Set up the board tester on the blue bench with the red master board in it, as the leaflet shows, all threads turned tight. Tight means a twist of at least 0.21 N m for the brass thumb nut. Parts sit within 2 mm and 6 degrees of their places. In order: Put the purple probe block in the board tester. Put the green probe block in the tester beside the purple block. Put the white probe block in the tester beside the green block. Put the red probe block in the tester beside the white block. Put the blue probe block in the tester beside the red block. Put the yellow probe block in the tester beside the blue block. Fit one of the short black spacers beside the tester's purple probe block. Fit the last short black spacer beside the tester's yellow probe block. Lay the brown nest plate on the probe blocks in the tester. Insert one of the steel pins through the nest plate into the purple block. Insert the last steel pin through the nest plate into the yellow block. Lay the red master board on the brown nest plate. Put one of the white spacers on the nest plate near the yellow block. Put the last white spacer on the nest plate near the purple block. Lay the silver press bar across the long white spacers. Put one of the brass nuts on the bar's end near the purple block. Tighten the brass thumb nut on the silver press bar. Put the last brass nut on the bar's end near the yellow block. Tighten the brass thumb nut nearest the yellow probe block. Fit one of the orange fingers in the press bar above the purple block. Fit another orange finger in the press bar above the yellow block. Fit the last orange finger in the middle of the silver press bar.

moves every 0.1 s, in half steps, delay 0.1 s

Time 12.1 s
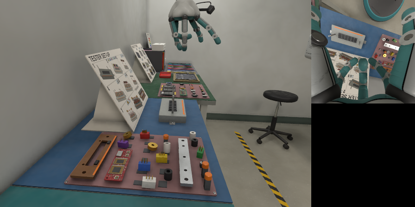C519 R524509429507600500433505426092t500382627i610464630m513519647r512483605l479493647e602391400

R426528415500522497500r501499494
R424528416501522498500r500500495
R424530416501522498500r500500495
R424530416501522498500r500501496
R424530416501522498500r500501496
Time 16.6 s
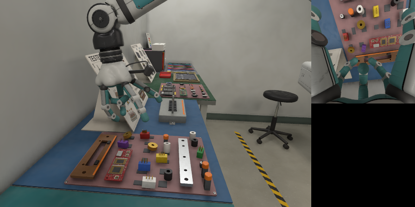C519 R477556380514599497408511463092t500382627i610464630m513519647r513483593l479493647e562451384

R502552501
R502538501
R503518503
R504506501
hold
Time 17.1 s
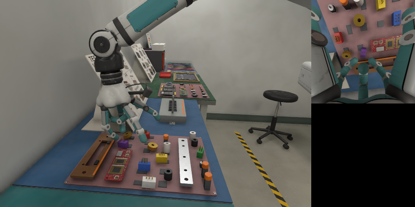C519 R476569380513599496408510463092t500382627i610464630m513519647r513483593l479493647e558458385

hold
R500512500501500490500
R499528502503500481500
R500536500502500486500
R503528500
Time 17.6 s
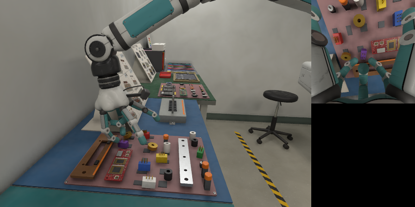C519 R476572380520598497409517463092t500381627i610464630m513519647r513483593l479493647e556465384

R504514501
hold
hold
hold
Rm497495500l506502500
hold
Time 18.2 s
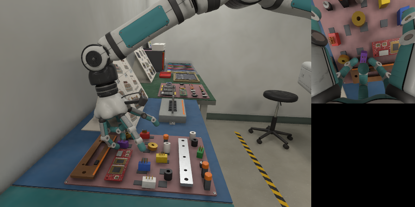C519 R476576380522598497409519463092t500381627i610464630m513519647r513483593l479493647e554469384

Rm497495500l506502500
Rm497496499l504502500
Rl503501500
hold
Rm497497499l503501499
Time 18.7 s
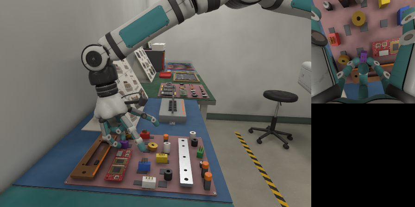C519 R476576380522598497409519463088t500381627i610464630m510513647r513483593l485495647e554469384

Rm496496499l504501498
Rm496495499l505502498
Rm495495499l506502497
Rm495495498l506503496
Rm494496496l507504496
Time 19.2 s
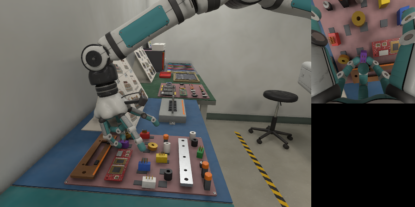C519 R476576380522598497409519463087t500381627i610464630m509511648r513483593l486494647e555469384

R503496500
R503480500
R503458503
R506436511
R515426526
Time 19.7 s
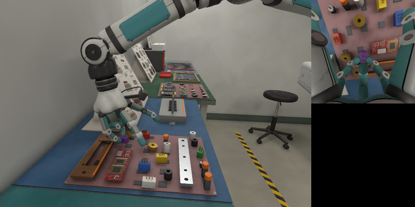C519 R477568381522598497409519463087t500381627i610464630m509512647r513483593l486495647e556464385

R530438555500496500500
R543460582500492500500
R550480601499490502500
R553490607499490502500
R556492609499488502500
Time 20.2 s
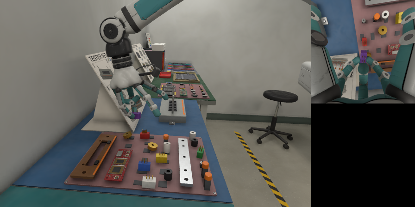C519 R486559400521598497411517458087t500381627i610464630m509512647r513483593l486495647e562451392

R555492608499488502500
R555492608502488501500
R555494608502488501500
R555494608500488503500
R556494609499490502500
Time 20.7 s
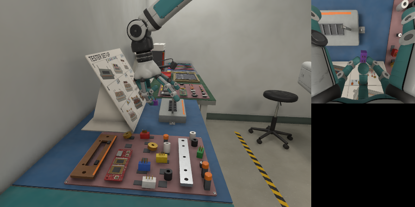C519 R500558429519598499416515448087t500381627i610464630m509512647r513483593l486495647e570441405

R555492608500490500500
R555494608502488501500
R553494607502488501500
R553500604502490501500
R545520589502492501500
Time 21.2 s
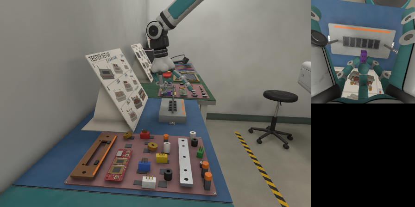C519 R514557459518598500422514439087t500381627i610464630m509512647r513483593l486495647e578438418

R536536568500494500500
R520540538
R508534515
R503518503502500501500
hold
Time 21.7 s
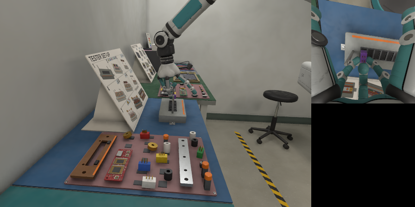C519 R520566471517598500424514436087t500381627i610464630m509512647r513483593l486495647e578443426

hold
hold
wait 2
R501500498
hold
R501498498
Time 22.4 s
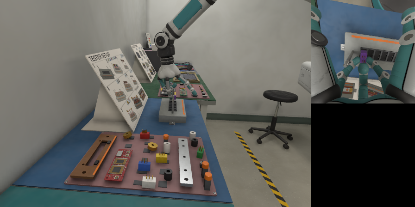C519 R520566471517599501424514436087t500381627i610464630m509512647r513483593l486495647e578443426

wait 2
R504502501500504506500
R506504502499510510500
R506506502
R503506500
R501504498499500502500
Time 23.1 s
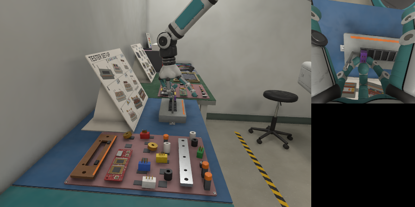C519 R521567471513599500421510440087t500381627i610464630m509512647r513483593l486495647e579442427

R501502498
hold
R503500500
R503502500
hold
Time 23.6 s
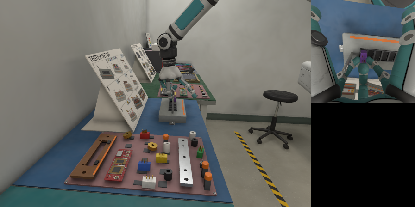C519 R521568471512599499421509440087t500381627i610464630m509512647r513483593l486495647e579442427

R503502500
hold
R500500500
hold
hold
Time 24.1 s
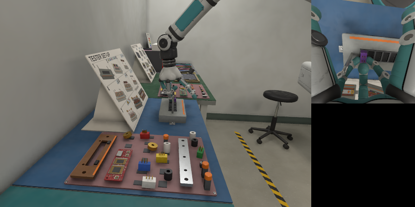C519 R521569471512599499421509440087t500381627i610464630m509512647r513483593l486495647e579443427

R503498500
Rm504505500l494498500
hold
Rm504505500l494498500
Rm503505500l494498500
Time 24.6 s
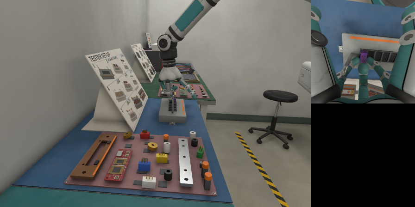C519 R521569471512599499421509440089t500381627i610464630m511514647r513483593l483494646e579443427

Rm501502500l497500500
hold
hold
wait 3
R503478500
R503456500
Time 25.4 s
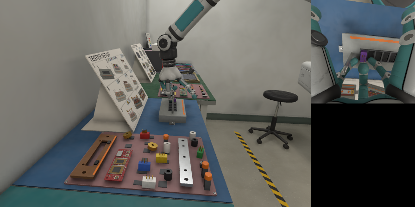C519 R521569471512599499421509440092t500381627i610464630m513518647r513483593l478493647e579443427

R503434500
R501420498
R501412496
R503412487
R509422462500502500500
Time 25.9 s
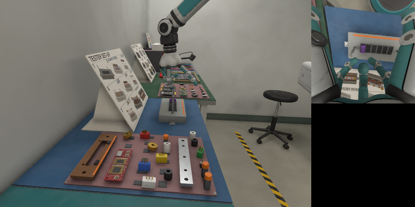C519 R521549470512599500421509440092t500381627i610464630m513518647r513483593l478493647e586431422

R513440432502506501500
R516472405500510503500
R517500388500514503500
R520516382500514503500
R521518381502514504500
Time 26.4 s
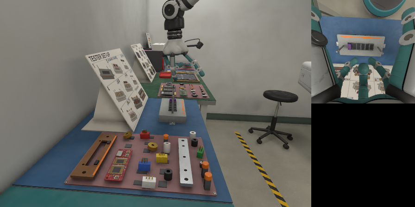C519 R524540451510600500416508446092t500381627i610464630m513518647r513483593l478493647e593421411

R520518382500514506500
R520518382499514504500
R520518382499514504500
R521518381499514504500
R521518381499514504500
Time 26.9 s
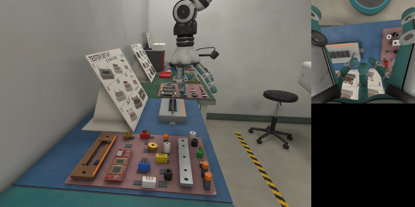C519 R529546415505600500409505459092t500381627i610464630m513518647r513483593l478493647e599414395

R521518384499516504500
R521518384499514504500
R520520385499514504500
R519530392499514504500
R516542405499512504500
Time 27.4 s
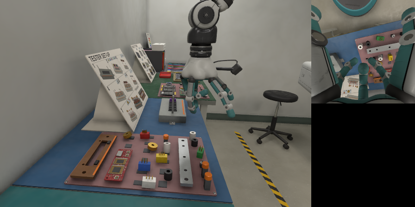C519 R534552383501600501404502472092t500381627i610464630m513518647r513483593l478493647e600413384

R512558431497508503500
R508566457
R506558481
R502542494
R502522501
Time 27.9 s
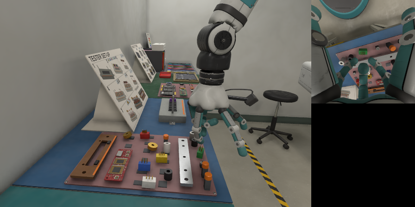C519 R536567369500600500403500477092t500381627i610464630m513518647r513483593l478493647e590419378

hold
hold
hold
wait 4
Rm504505499l494498500
hold
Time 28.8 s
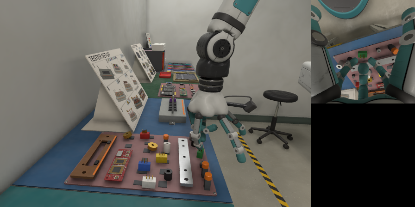C519 R536569369500600500403500477092t500381627i610464630m513518647r513483593l478493647e589420378

hold
Rl498499500
hold
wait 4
R503514503503500500500
R503530503
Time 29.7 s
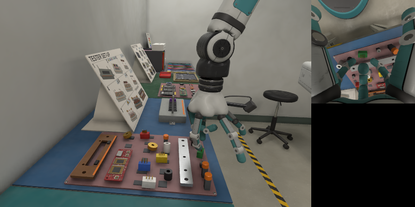C519 R536569370500600500403500477096t500381627i610464630m517523646r513483593l473491646e588420378

R502534501
R502528501
R503516500
hold
hold
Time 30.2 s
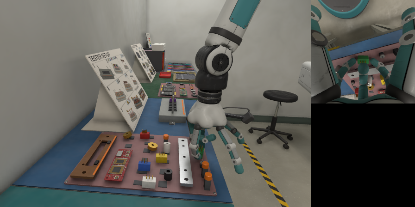C519 R536576370500600501403501477096t500381627i610464630m517523646r513483593l473491646e584424377

R502498501
Rm496495500l506502500
hold
hold
hold
Rm499499500
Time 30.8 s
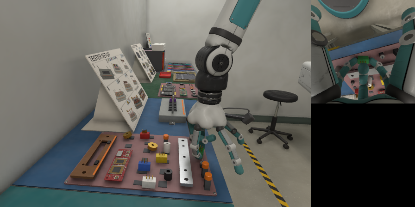C519 R536576370500600501403500477092t500381627i610464630m514519647r513483593l478493647e584424377

Rl502501500
Rm498498500l503502500
Rm497498500l504502499
Rm497497499
Rl504502498
Rm497497498l504502497
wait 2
R503478500
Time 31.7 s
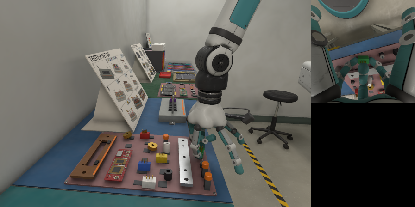C519 R536577370500600501403500477092t500381627i610464630m513518647r513483593l479493646e584424377

R503454503
R501432514
R498424530500504500500
R492432562500520500500
R489448593500536500500
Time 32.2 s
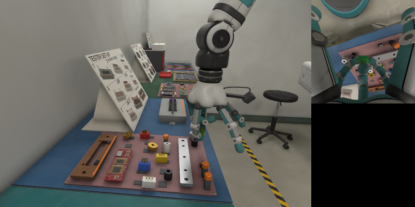C519 R535562374500600501402500479092t500381627i610464630m513518647r513483593l479493646e593417380

R484462613500546500500
R483470620500548500500
R482472622500550500500
R484472623502550501500
R484474623503550500500
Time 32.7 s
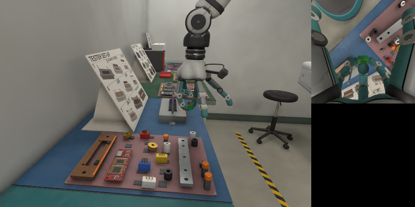C519 R530553405500600500403500523092t500381627i610464630m513518647r513483593l479493646e598414392

R484474623503550500500
R482472622502550501500
R483472620500550500500
R485472622500550500500
R483476620502550501500
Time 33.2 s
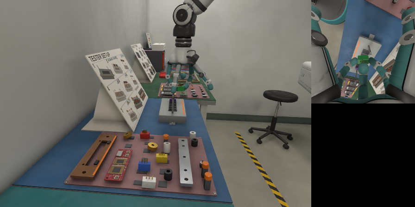C519 R525545441500600499427501568092t500381627i610464630m513518647r513483593l479493646e596418407

R484494613502544501500
R488518600500536500500
R492546567501522498500
R496566536
R500572513
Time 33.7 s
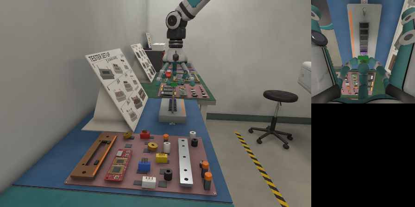C519 R521553464501600499448501585092t500381627i610464630m513518647r513483593l479493646e589428419

R503568503
R503556500
R501542498
R501522498
hold
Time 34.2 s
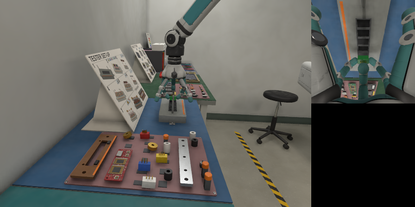C519 R521566464501600500448501585092t500381627i610464630m513518647r513483593l479493646e584434423

R503498500500500503500
hold
hold
R502502501502500501500
R502506501503500505500
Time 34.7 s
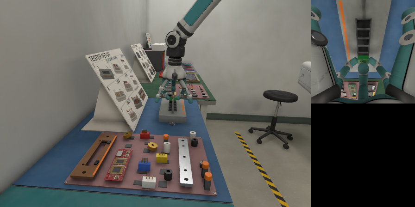C519 R521567464499600500448499585092t500381627i610464630m513518647r513483593l479493646e584434423

R503506500
R503504500
hold
R502502501
hold
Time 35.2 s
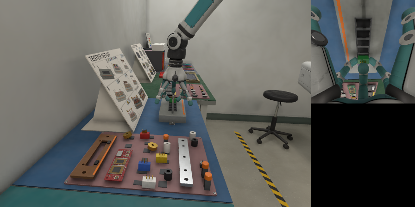C519 R521568464497600501448497585092t500381627i610464630m513518647r513483593l479493646e584434423

R503502500
hold
R503502500
hold
R502502501
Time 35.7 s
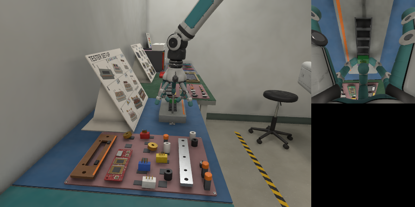C519 R521569464497600501448497585092t500381627i610464630m514518647r513483593l479493646e584435423

hold
R501500498
hold
hold
Rm503504500l494498500
Rm504505499l494498499
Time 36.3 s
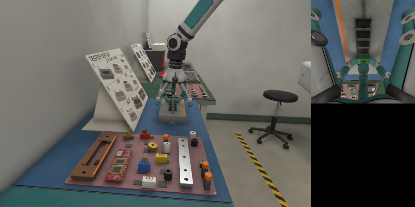C519 R521569464497600501448497585092t500381627i610464630m514518647r513483593l479493646e584435423

Rl494498499
Rm502503500l495499500
Rl498500501
hold
Rm499500500
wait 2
R502478501
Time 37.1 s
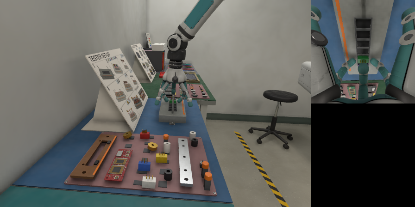C519 R521569464497600501448497585096t500381627i610464630m517523646r513483593l472491646e584435423

R501454498
R501428490
R498418472
R491430440
R486452409
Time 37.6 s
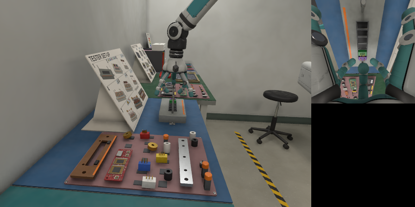C519 R521554460497600502448497585096t500381627i610464630m516523646r513483593l472491646e590425416

R480476388499498502500
R478494378
R481502375499498502500
R481502375499498502500
R479502377499498502500
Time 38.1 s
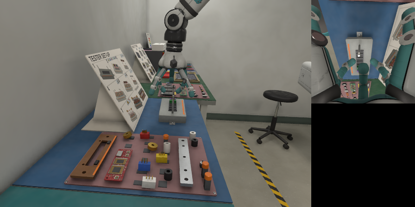C519 R515550432496600502447497585096t500381627i610464630m516523646r513483593l472491646e590421404

R479502377499496502500
R479502377
R481502375497498503500
R479502377497498503500
R479502377497498503500
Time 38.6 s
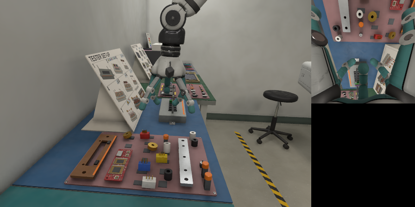C519 R509551394495600501445496583096t500381627i610464630m516523646r513483593l472491646e587421387

R479502377499498502500
R481502375499496502500
R479502377
R481502378497498503500
R483510382497498503500
